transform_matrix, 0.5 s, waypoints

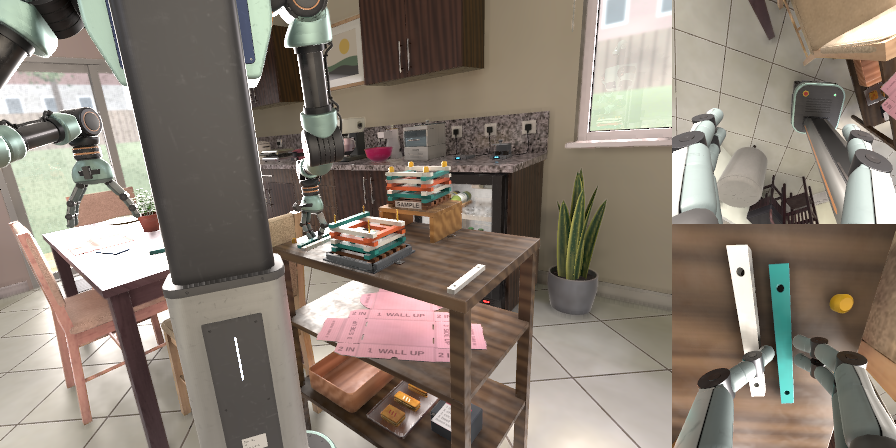R 444 -278 23, 0 0 -100, 81 58 0, 21, tips 0 -19 146, 12 18 147, -12 19 147. L 260 300 220, 0 0 -100, 0 -100 0, 126, tips 0 75 145, 12 -74 147, -12 -74 147. Base. Camera -782 -53 385, 94 -23 -26, -26 -96 -9
right matrix: -0.581 0.814 -0.001 0.444 0.814 0.581 0.002 -0.278 0.003 0.000 -1.000 0.023; gripper: 0.021; thumb: 0.000 -0.019 0.146; index: 0.012 0.018 0.147; middle: -0.012 0.019 0.147
left matrix: 1.000 0.002 -0.003 0.260 0.002 -1.000 0.000 0.300 -0.003 0.000 -1.000 0.220; gripper: 0.126; thumb: 0.000 0.075 0.145; index: 0.012 -0.074 0.147; middle: -0.012 -0.074 0.147
base: 0.000 0.000 0.000

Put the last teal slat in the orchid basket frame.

right matrix: -0.581 0.814 0.001 0.444 0.814 0.581 0.003 -0.277 0.002 0.002 -1.000 0.018; gripper: 0.000; thumb: 0.000 -0.004 0.140; index: 0.012 0.005 0.143; middle: -0.012 0.005 0.143
left matrix: 1.000 0.002 -0.002 0.259 0.002 -1.000 0.000 0.300 -0.002 0.000 -1.000 0.220
